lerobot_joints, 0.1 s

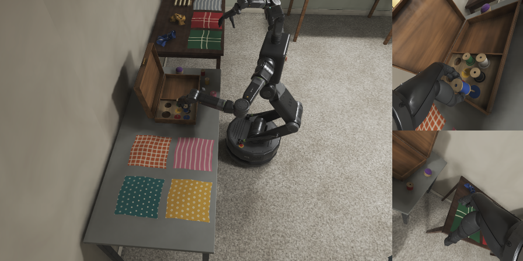R joints 129 75 -102 120 -92 75 -143, 420 -300 1123, 0 0 -100, 98 17 0, 96, tips 15 -12 123, 21 106 124, 4 106 125, -13 107 122, -28 104 102. L joints 39 75 -31 83 93 -62 -27, 482 495 935, 0 0 -100, -91 42 0, 29, tips 15 -23 124, 24 -68 125, 6 -67 126, -10 -43 56, -22 -42 51. Torso joints 293. Base. Camera -55 1702 2336, 22 -58 -78, -94 -34 -2
{"right_j1.pos": 129.0, "right_j2.pos": 74.8, "right_j3.pos": -102.2, "right_j4.pos": 120.1, "right_j5.pos": -91.7, "right_j6.pos": 75.1, "right_j7.pos": -142.9, "right_grip.pos": 100, "right_thumb_x.pos": 14.9, "right_thumb_y.pos": -12.0, "right_thumb_z.pos": 123.1, "right_index_x.pos": 21.1, "right_index_y.pos": 105.6, "right_index_z.pos": 124.2, "right_middle_x.pos": 3.9, "right_middle_y.pos": 106.3, "right_middle_z.pos": 125.3, "right_ring_x.pos": -12.6, "right_ring_y.pos": 106.7, "right_ring_z.pos": 121.6, "right_little_x.pos": -28.2, "right_little_y.pos": 104.3, "right_little_z.pos": 102.2, "left_j1.pos": 39.3, "left_j2.pos": 75.1, "left_j3.pos": -31.0, "left_j4.pos": 83.2, "left_j5.pos": 93.2, "left_j6.pos": -62.0, "left_j7.pos": -27.2, "left_grip.pos": 30, "left_thumb_x.pos": 14.9, "left_thumb_y.pos": -23.2, "left_thumb_z.pos": 124.1, "left_index_x.pos": 23.7, "left_index_y.pos": -67.9, "left_index_z.pos": 125.2, "left_middle_x.pos": 6.3, "left_middle_y.pos": -66.5, "left_middle_z.pos": 125.7, "left_ring_x.pos": -10.1, "left_ring_y.pos": -43.4, "left_ring_z.pos": 55.6, "left_little_x.pos": -22.1, "left_little_y.pos": -42.1, "left_little_z.pos": 50.6, "t1.pos": 293.1, "forward.pos": 0.0, "left.pos": 0.0, "turn_left.pos": 0.0}

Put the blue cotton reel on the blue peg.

{"right_j1.pos": 129.0, "right_j2.pos": 74.8, "right_j3.pos": -102.2, "right_j4.pos": 120.1, "right_j5.pos": -91.7, "right_j6.pos": 75.1, "right_j7.pos": -142.9, "right_grip.pos": 100, "right_thumb_x.pos": 14.9, "right_thumb_y.pos": -12.0, "right_thumb_z.pos": 123.1, "right_index_x.pos": 21.1, "right_index_y.pos": 105.6, "right_index_z.pos": 124.3, "right_middle_x.pos": 3.9, "right_middle_y.pos": 106.3, "right_middle_z.pos": 125.3, "right_ring_x.pos": -12.6, "right_ring_y.pos": 106.7, "right_ring_z.pos": 121.6, "right_little_x.pos": -28.2, "right_little_y.pos": 104.3, "right_little_z.pos": 102.2, "left_j1.pos": 38.5, "left_j2.pos": 75.1, "left_j3.pos": -31.1, "left_j4.pos": 83.3, "left_j5.pos": 93.2, "left_j6.pos": -61.1, "left_j7.pos": -27.4, "left_grip.pos": 15, "left_thumb_x.pos": 15.7, "left_thumb_y.pos": -46.0, "left_thumb_z.pos": 117.3, "left_index_x.pos": 22.5, "left_index_y.pos": -56.2, "left_index_z.pos": 122.0, "left_middle_x.pos": 6.2, "left_middle_y.pos": -55.1, "left_middle_z.pos": 120.8, "left_ring_x.pos": -10.2, "left_ring_y.pos": -43.6, "left_ring_z.pos": 55.5, "left_little_x.pos": -21.7, "left_little_y.pos": -42.2, "left_little_z.pos": 50.5, "t1.pos": 293.1, "forward.pos": 0.0, "left.pos": 0.0, "turn_left.pos": 0.0}
